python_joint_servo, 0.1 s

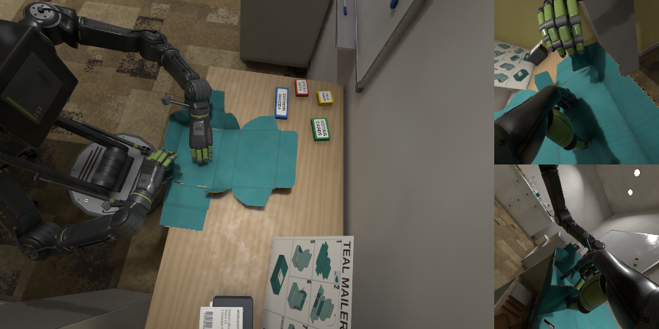R joints 42 36 -28 90 115 -68 -79, 503 -94 885, 27 63 -72, -19 77 61, 54, tips 14 13 124, 21 82 125, 4 82 125, -12 82 122, -28 85 109. L joints 71 19 -63 68 86 -71 -37, 567 17 817, 1 0 -100, -22 97 0, 69, tips 15 -3 124, 21 -88 125, 4 -86 124, -13 -90 121, -27 -90 109. Torso joints 294. Base. Camera 792 -352 1689, -5 37 -93, 97 22 4
right.servo_j([0.732, 0.625, -0.489, 1.567, 1.998, -1.191, -1.377])
right.gripper.move(0.054)
right.move_thumb(0.014, 0.013, 0.124)
right.move_index(0.021, 0.082, 0.125)
right.move_middle(0.004, 0.082, 0.125)
right.move_ring(-0.012, 0.082, 0.122)
right.move_little(-0.028, 0.085, 0.109)
left.servo_j([1.238, 0.324, -1.093, 1.182, 1.505, -1.235, -0.637])
left.gripper.move(0.069)
left.move_thumb(0.015, -0.003, 0.124)
left.move_index(0.021, -0.088, 0.125)
left.move_middle(0.004, -0.086, 0.124)
left.move_ring(-0.013, -0.090, 0.121)
left.move_little(-0.027, -0.090, 0.109)
torso.move(0.294)
base.move(0.000, 0.000, 0.000)

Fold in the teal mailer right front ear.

right.servo_j([0.675, 0.666, -0.377, 1.495, 2.104, -1.301, -1.566])
right.gripper.move(0.053)
right.move_thumb(0.016, 0.014, 0.125)
right.move_little(-0.027, 0.085, 0.109)
left.servo_j([1.205, 0.327, -1.099, 1.171, 1.503, -1.215, -0.661])
left.gripper.move(0.068)
left.move_thumb(0.015, -0.006, 0.125)
left.move_index(0.021, -0.089, 0.125)
left.move_middle(0.004, -0.089, 0.125)
left.move_little(-0.028, -0.091, 0.108)
